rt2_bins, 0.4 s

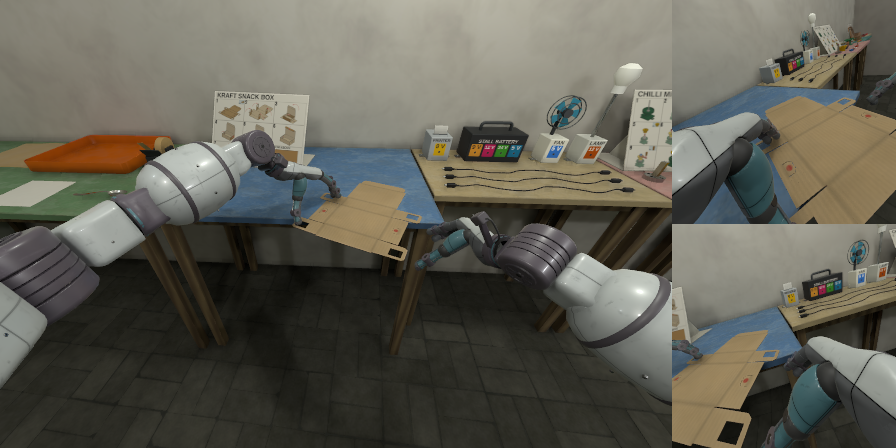R 761 -260 798, 37 60 -71, 85 -52 0, 116, tips 21 -10 153, 30 126 155, 6 126 154. L 939 21 812, -16 -28 -95, -74 67 -7, 119, tips 22 26 144, 30 -143 146, 6 -145 146. Base. Head -2 36. Camera 267 -3 1237, 81 -3 -59, -4 -100 0

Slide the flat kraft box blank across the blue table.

0 130 129 123 128 128 128 6 128 128 128 128 128 128 128 128 128 125 129 128 128 128 125 0 128 129 128 128 128 128 128 129 128 128 128 128 128 128
